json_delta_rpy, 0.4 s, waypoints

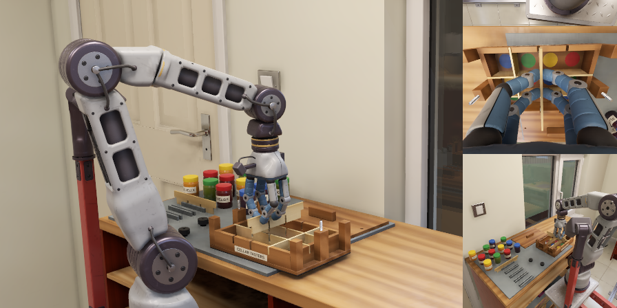R 558 -61 99, 0 0 -100, -13 99 0, 0, tips 19 -4 145, 18 9 146, -18 9 146, -18 -4 146. Base. Camera -418 -1314 601, 56 80 -22, 81 -59 -5

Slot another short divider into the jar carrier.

{"arm": {"position": {"x": 0.5, "y": -1.3, "z": -3.1}, "rotation": {"roll": -0.2, "pitch": -0.1, "yaw": -0.1}, "thumb": {"thumb_x": 0.0, "thumb_y": 25.0, "thumb_z": -16.0}, "index": {"index_x": 0.0, "index_y": -37.5, "index_z": -26.4}, "middle": {"middle_x": 0.0, "middle_y": -38.4, "middle_z": -26.7}, "ring": {"ring_x": 0.0, "ring_y": 37.8, "ring_z": -28.5}}, "base": {"forward": 0.2, "left": 0.0, "turn_left": 0.0}}
